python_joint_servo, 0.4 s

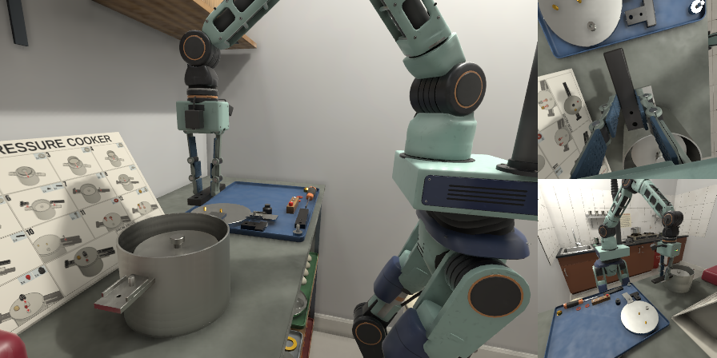R joints -32 38 -19 95 15 50 95, 528 161 962, -1 -1 -100, -100 -3 1, 29. Torso joints 402. Base. Camera 235 719 1124, 25 -94 -23, -97 -26 2
arm.servo_j([-0.555, 0.655, -0.331, 1.661, 0.256, 0.875, 1.664])
arm.gripper.move(0.029)
torso.move(0.402)
base.move(0.000, 0.000, 0.000)

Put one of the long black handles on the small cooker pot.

arm.servo_j([-0.557, 0.680, -0.324, 1.643, 0.262, 0.860, 1.668])
arm.gripper.move(0.000)
